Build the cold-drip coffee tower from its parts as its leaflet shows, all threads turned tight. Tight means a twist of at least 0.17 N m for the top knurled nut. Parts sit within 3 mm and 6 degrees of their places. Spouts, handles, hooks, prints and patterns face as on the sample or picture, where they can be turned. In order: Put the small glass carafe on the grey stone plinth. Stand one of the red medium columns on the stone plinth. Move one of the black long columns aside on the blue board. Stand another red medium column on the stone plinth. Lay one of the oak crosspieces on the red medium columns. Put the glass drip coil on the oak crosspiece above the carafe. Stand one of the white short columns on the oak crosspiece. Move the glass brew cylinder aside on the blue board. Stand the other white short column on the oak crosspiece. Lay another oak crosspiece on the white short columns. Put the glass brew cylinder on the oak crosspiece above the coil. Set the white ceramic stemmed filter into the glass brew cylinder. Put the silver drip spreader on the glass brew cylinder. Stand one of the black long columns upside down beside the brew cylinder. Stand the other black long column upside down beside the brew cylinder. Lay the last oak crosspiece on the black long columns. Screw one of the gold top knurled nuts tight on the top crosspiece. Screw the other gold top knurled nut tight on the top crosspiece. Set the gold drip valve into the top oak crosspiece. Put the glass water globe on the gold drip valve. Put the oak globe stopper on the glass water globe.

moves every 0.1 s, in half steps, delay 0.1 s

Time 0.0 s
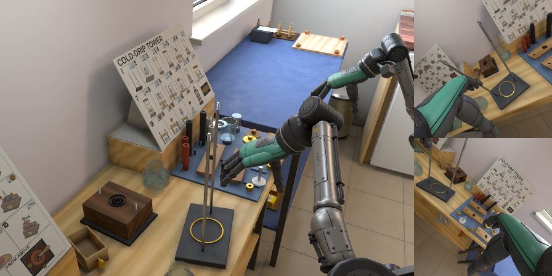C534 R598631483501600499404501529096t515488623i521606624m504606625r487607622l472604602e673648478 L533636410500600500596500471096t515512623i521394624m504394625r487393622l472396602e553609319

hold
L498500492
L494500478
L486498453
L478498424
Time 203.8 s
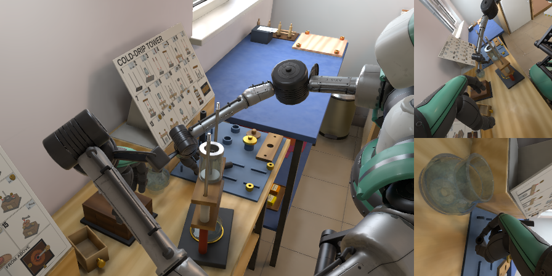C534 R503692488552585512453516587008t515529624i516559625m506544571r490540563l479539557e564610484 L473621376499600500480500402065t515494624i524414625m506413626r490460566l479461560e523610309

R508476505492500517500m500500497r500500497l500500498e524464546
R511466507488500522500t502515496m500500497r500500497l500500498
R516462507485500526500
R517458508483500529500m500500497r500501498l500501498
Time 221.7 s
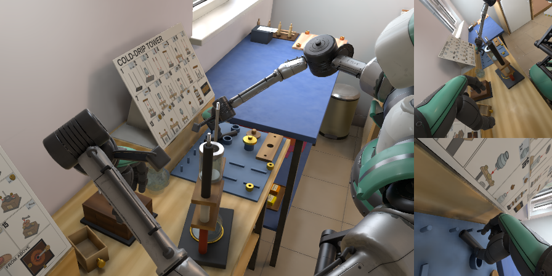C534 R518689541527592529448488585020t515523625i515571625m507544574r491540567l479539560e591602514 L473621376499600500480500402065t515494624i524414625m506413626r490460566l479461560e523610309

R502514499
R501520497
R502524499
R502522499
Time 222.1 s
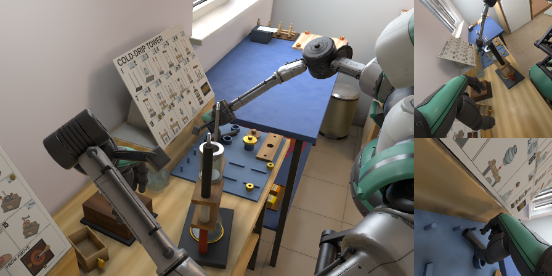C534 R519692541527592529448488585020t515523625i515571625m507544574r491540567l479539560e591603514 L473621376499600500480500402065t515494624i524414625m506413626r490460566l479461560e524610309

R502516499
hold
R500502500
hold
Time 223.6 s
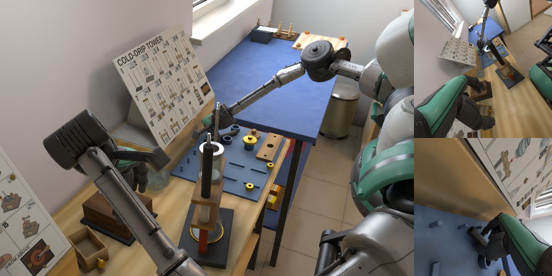C534 R519695541527592529448488585008t514531625i515564626m507544574r491540566l479539560e590606513 L473621376499600500480500402065t515494624i524414625m506413626r490460566l479461560e524610309

Rt502511497i501490497
R500498500m500500497r499500497l501500497
R500490500t502511497i501490498m500500497r499500497
R500478500t502509497i501492498m500500497r500500497l501501498
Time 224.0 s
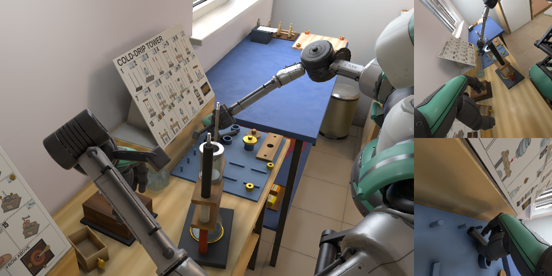C534 R519695541527592529448488585006t514532624i515563625m507544571r490540563l479539556e590606513 L473621376499600500480500402065t515494624i524414625m506413626r490460566l479461560e524610309

R500466500t501506499i501495499m500500497r500500497l500500498
R501456494497500502500t501504499i501496499m500500497l500501498
R501444490495498503500r500501498e522464512
R501434478491496508500t500505499
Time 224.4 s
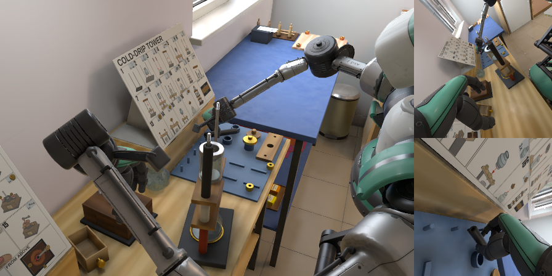C534 R519688540525593528448489585007t515532625i516563625m507544567r490540560l479540554e592603514 L473621376499600500480500402065t515494624i524414625m506413626r490460566l479461560e523610309

R500424467486494511500r500501500
R502416454479492515500
R500408448475490520500t500506498i500495498
R500406443473490521500t500507498i500493498r500501499e564470519
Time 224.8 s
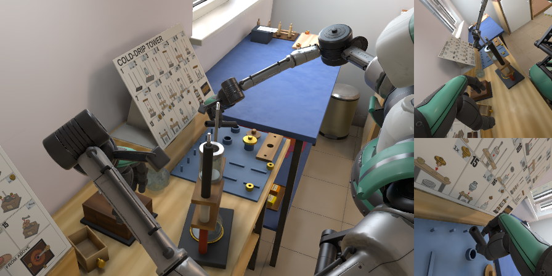C534 R518672532515597518445493583007t515532625i516563625m507544566r490541559l479541553e601595519 L473621376499600500480500402065t515494624i524414625m506413626r490460566l479461560e524610309

R501406441473490521500t501508498i501492498m500501499l500500499e561470514
R500406439472490522500t501509498i501491498m500501498r499501498l500501499
R501406441472490522500t501510497i502490497m500501498r499501498l500501498
R502410440472488522500t501511497m500500498r500501498
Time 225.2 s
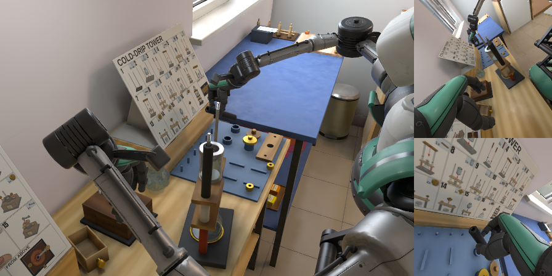C534 R518653519498600500440499580007t515532624i515563625m507545565r490542558l478541552e614590522 L473620376499600500480500402065t515494624i524414625m506413626r490460566l479461560e524610309

R501408438472488522500
R503410437472488522500
R503412437472490522500
R503412437472490522500
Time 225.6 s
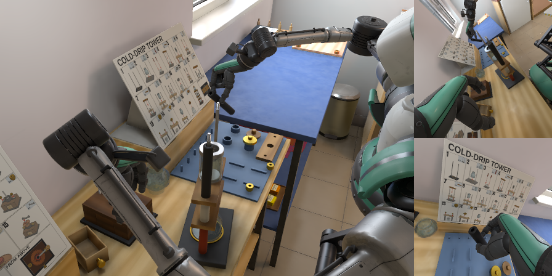C534 R518634505483596480433504574007t515532624i516563625m507545563r490543556l478542551e624589523 L473621376499600500480500402065t515494624i524414625m506413626r490460566l479461560e524610309

R502412435472488522500e529488498
R502412435473488524500
R501414433472488522500
R501418431472488522500
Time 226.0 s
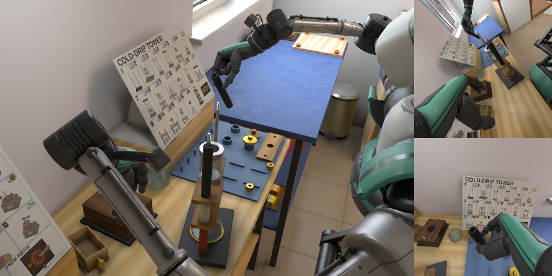C534 R518616491470587460427506568007t515532624i516563625m507545563r490543556l478542551e630587523 L473621376499600500480500402065t515494624i524414625m506413626r490460566l479461560e524610309

R499424427472488522500
R498430421473490524500
R496432418473490524500
R495434416472488522500t501509497i501492498
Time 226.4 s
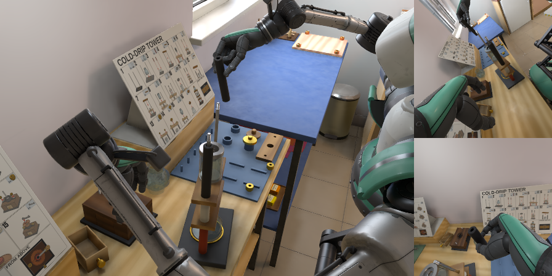C534 R517600475461571442421506561007t515532624i516563625m507545563r490543556l478542551e631586523 L473621376499600500480500402065t515494624i524414625m506413626r490460566l479461560e524610309

R493436417470488524500t501510497i501491498
R493438417472488522500t501511497i501490497e485486498
R496444422474488523500e482482495
R498456433478490518500t501509498i501491498e482490497
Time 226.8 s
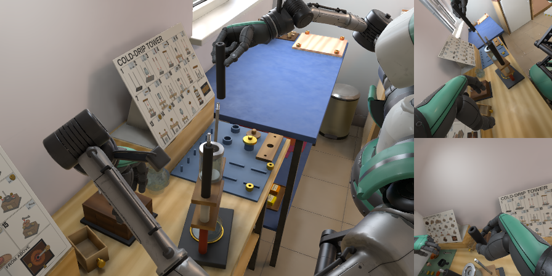C534 R515586457456551426415504553007t515532624i516563625m507545563r490543556l478542551e628584522 L473621376499600500480500402065t515494624i524414625m506413626r490460566l479461560e524610309

R498472447482494513500t501510497i501491497e483496499
R497488469489496509500t501509498i501492498
R499500484494498506500t501505498i501495498
R500504496t501504499i501496499m499500502r500499501l500500501
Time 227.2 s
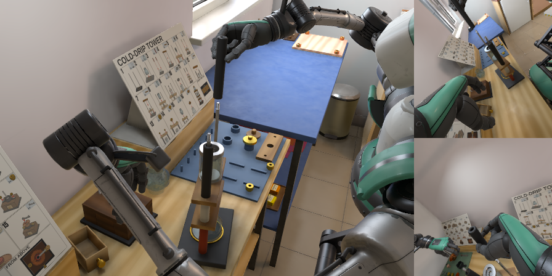C534 R515581447456539419413502549007t515532624i515563625m507545563r490543556l478542551e625583522 L473621376499600500480500402065t515494624i524414625m506413626r490460566l479461560e524610309

R500504500498500501500r500499502l500499502
Rm500500503
Rr500500502l501499502
hold
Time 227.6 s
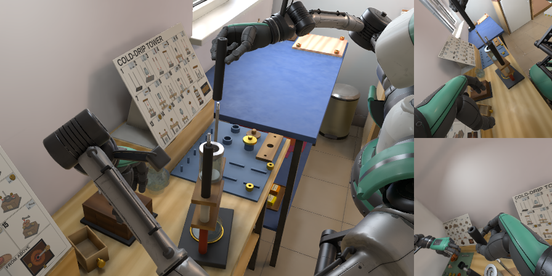C534 R515581447455538419413502549007t515532624i516564625m506544566r490542558l478541553e625583522 L473621376499600500480500402065t515494624i524414625m506413626r490460566l479461560e524610309

hold
R500500500502500499500
R502500499506500499500
R501502497508500497500
R501504494510500496500
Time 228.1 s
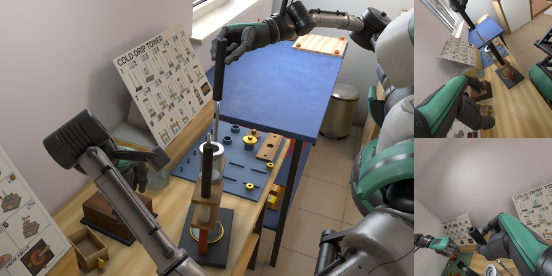C534 R515582447456540420413501549007t515532624i516564625m507544566r490542560l479540554e625583522 L473621376499600500480500402065t515494624i524414625m506413626r490460566l479461560e524610309

R501508497508500497500
R501510497
R500514500502500499500
R500518500
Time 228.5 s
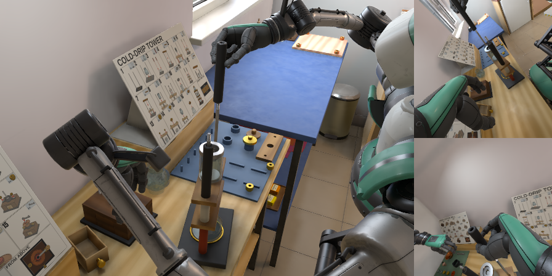C534 R515583446456544422413500549007t515532624i516564625m507544566r490542560l479540554e624582522 L473621376499600500480500402065t515494624i524414625m506413626r490460566l479461560e524610309

R500530500
R502544499
R502562499
R501580502
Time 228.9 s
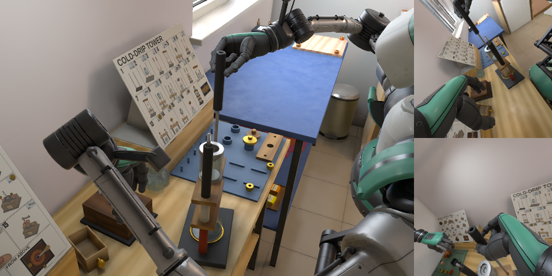C534 R515589446457545422413500549007t515532624i516564625m507544566r490542560l479540554e624585522 L473621376499600500480500402065t515494624i524414625m506413626r490460566l479461560e524610309

R501590502e505526504
R500594500
R502592499t500506499i500494499
R502590499t500505499i500495499
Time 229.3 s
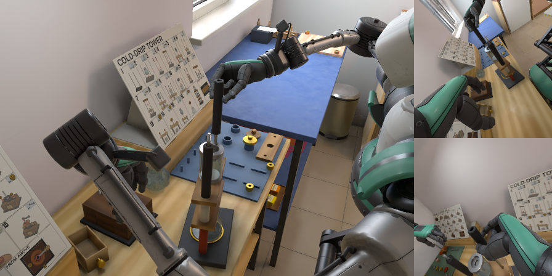C534 R515607446456544422413500549007t515532624i516564625m507544566r490542560l479540554e625590523 L473620376499600500480500402065t515494624i524414625m506413626r490460566l479461560e524610309

R502574499t500506498i500494498
R500558500t501507498i501493498m500500499r499500499l500501499
R500536500t501508498i501492498r499500498
R500520500t501505499i501496499
